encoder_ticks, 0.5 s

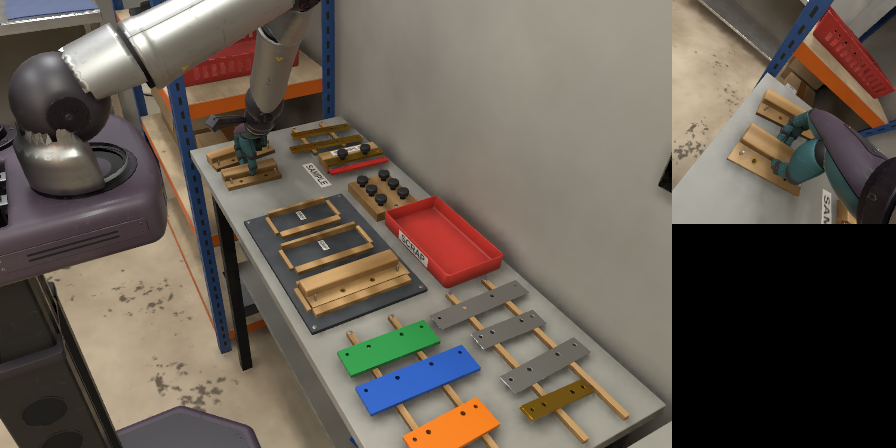R joints -3 71 37 101 31 1 -106, 397 341 878, 0 0 -100, 3 100 0, 28, tips 15 26 124, 24 68 125, 6 68 125, -10 41 57, -21 40 52. Torso joints 839. Base. Camera 76 -731 1552, 36 71 -61, 89 -46 0
2016,2859,2472,3195,2398,2064,840,28,15,26,124,24,68,125,6,68,125,-10,41,57,-21,40,52,839,0,0,2048

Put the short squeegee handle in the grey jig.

2083,2739,2462,3267,2426,2141,823,13,17,46,118,22,58,122,6,58,121,-10,43,56,-22,42,51,838,0,0,2048
